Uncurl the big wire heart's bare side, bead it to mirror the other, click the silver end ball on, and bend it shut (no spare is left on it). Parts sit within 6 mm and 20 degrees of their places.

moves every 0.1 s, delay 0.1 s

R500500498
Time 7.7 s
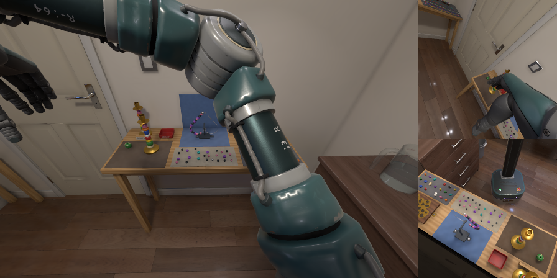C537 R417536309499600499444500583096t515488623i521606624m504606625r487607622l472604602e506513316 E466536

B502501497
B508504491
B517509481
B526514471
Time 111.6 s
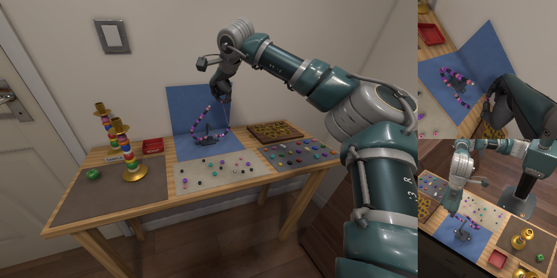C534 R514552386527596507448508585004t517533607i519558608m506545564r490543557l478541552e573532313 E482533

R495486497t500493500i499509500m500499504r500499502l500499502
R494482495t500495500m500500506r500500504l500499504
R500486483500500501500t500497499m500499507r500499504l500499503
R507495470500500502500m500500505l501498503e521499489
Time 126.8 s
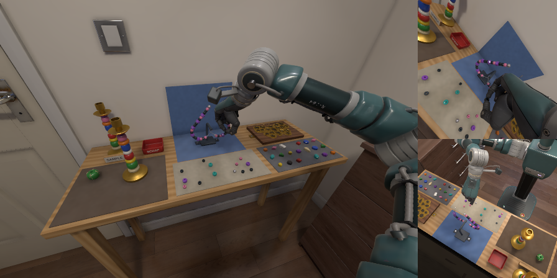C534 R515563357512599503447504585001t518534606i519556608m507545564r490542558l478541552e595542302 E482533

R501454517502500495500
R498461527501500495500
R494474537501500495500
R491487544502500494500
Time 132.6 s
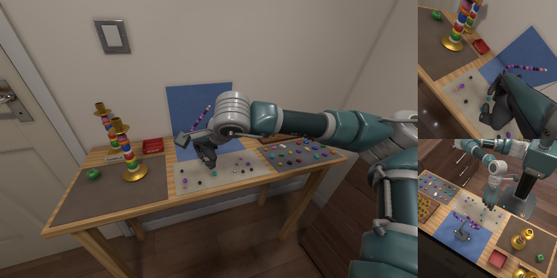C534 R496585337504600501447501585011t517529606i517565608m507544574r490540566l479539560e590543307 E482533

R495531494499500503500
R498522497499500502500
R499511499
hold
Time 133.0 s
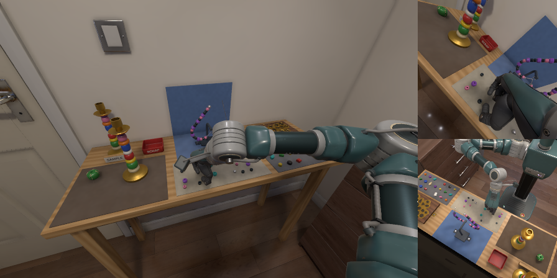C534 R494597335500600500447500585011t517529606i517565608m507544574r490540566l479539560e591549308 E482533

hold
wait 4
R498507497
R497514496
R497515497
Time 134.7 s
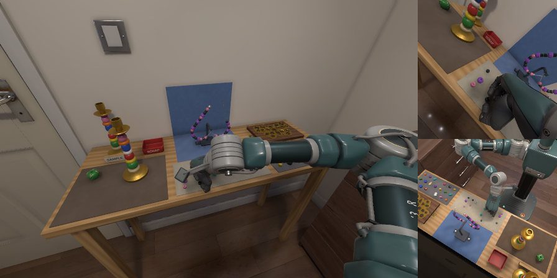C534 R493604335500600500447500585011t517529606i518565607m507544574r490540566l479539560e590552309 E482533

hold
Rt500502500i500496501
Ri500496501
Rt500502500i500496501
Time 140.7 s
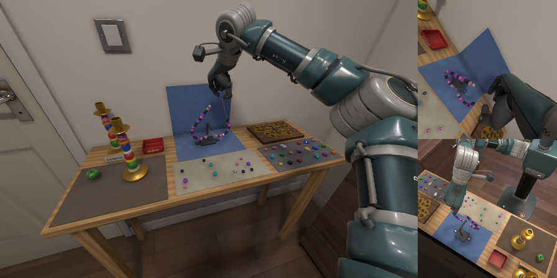C534 R512546379526596508447508585014t517526607i518568608m507543572r490541561l478540555e575529311 E482533

R497508447497493505500m500500501r500500502
R489516450497492505500r500500502l501499503
R479527459497492505500r500500502e514511495
R473535469497492505500r500500502e507512500
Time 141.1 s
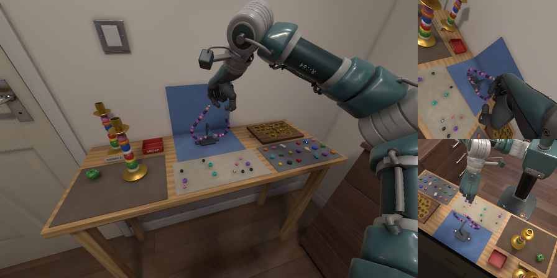C534 R511549358520598508439506579014t517527606i518568608m506544574r490541564l479538558e586533306 E482533

R469540477496493505500e502514505
R468541481497493505500r500499501e499515507
R468541482497492505500e496514508
R468541481497492505500
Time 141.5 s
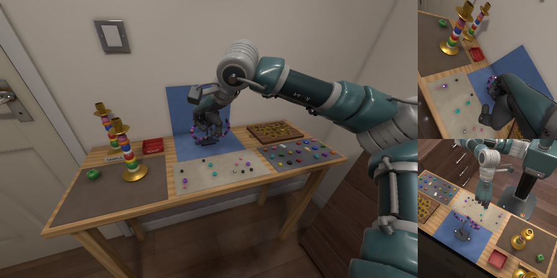C534 R499565348512599505431505572014t517527606i518568608m506544574r490541566l479539559e587538308 E482533

R468541481497493505500
R469541482498493505500
R476540486498493506500
R484538489498493505500
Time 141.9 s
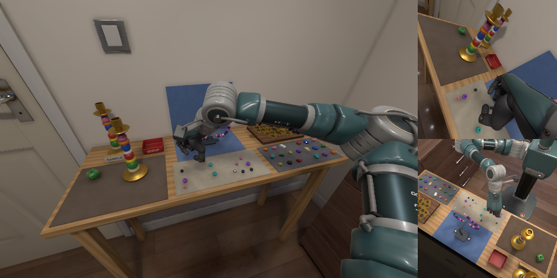C534 R486582340505600502423503564014t517527606i518568608m506544574r490540566l479539559e584544312 E482533

R493531494498495504500
R497522497
R499512499
hold
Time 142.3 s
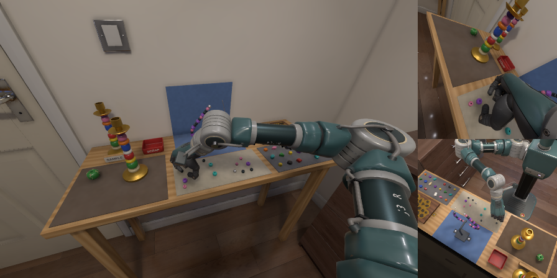C534 R481596338499600500418500558014t517527606i518568608m506544574r490540566l479539559e584551313 E482533

hold
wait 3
R500499500
hold
hold
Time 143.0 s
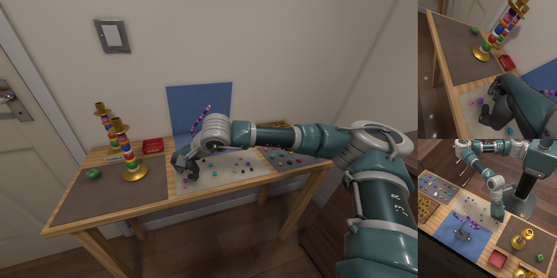C534 R481597338499600500418500558014t517527606i518568608m506544574r490540566l479539559e584552314 E482533

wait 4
R498507496e500500500
R497514494
R497515495
R499512497
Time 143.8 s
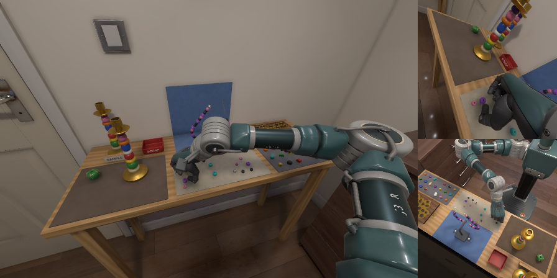C534 R481600337499600500419500558014t517527606i518568608m506544574r490540566l479539559e584552314 E482533

R500507499
R500504499
R499502499
hold
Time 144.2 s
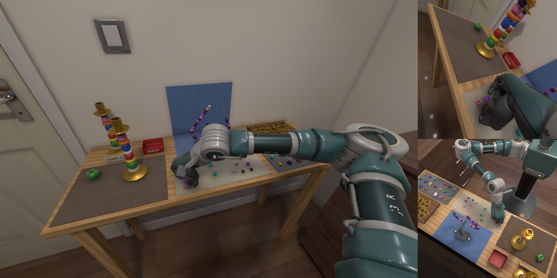C534 R481603337499600500418500558014t517527606i518568608m506544574r490540566l479539559e583553314 E482533

hold
Rt500503500i500497500
Rt500505500i500495500
hold
Ri500495500
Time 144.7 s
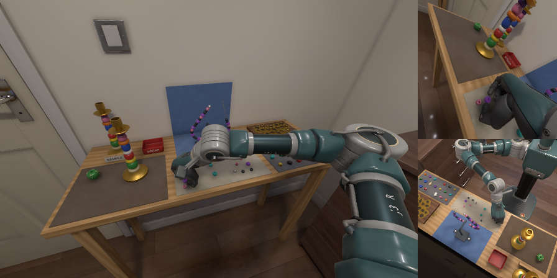C534 R480603337499600500419499558009t517530606i518564607m506544574r490540566l479539559e583554314 E482533

Ri500496500
Rt500501500i500496500
Rt500499500i500500501
Rt500500499i500498499m500500499r500500499l500501499
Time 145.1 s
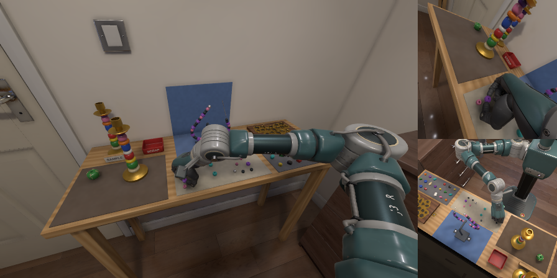C534 R480603337499600500419500558006t517531606i518561608m506543574r490540566l479539559e583554314 E482533

R500499499t500502498m500500497r500500497l500500497
R500494499l501500497
R500486499501500499500t501503499i501497499m500500497r500500497l501500497
R501475500501501498500i501496499m500500497r500500497l501501497
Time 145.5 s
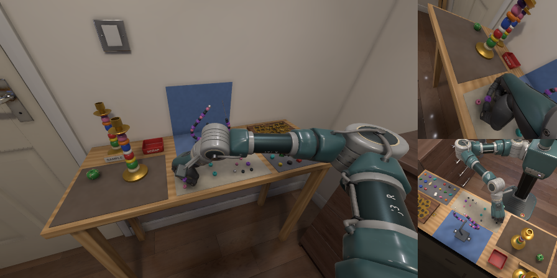C534 R481602337500600500419500558005t517532605i518561607m506544571r490540563l479539557e583553314 E482533

R504466502501503497500m500500497r500500497
R511458507502505497500t500503500m500500497r500500497l500501498
R519456511502506496500m500500497r500501498l500501498e507480491
R525455514502507496500m500500497r500501498e509481489
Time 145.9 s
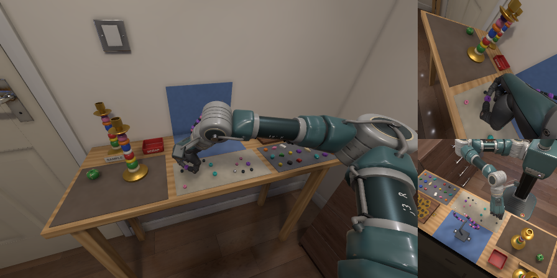C534 R484587339503600502422501562005t518532606i519560608m506544567r490540560l479540554e584548313 E482533

R526456515502507496500e509483489
R527456516502506495500
R527456516502506495500t500503498m500501499r499501499l500501499
R527456515503506495500
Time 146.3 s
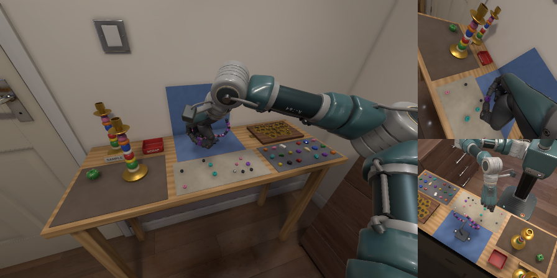C534 R496569346510599504428504569005t518532607i519560608m506544565r490541558l479541553e587540309 E482533

R527457516503507495500
R526457518502507496500
R524460522502506496500
R518468532502506495500
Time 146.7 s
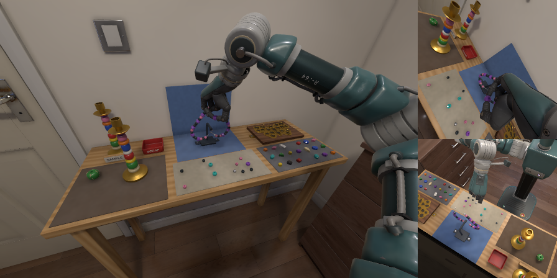C534 R508551354516599506435506576005t518533606i519560608m506545564r490542558l479542552e587535306 E482533

R512477542503506495500e481485506
R504489549503506495500
R499497551503507495500
R497504545502506496500
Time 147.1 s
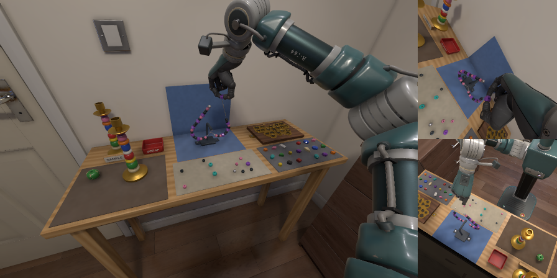C534 R512543372523597507442508581005t518533606i519560608m506545564r490542558l479542552e580529308 E482533

R497506535503504497500
R500508520502502498500
R501508509
hold
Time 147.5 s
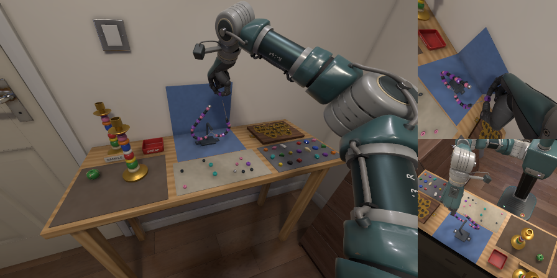C534 R512545385527596507447509585005t518533606i519560608m506545564r490542558l479542552e571528313 E482533

R500502499501500500500
R499500498
hold
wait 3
R498499498
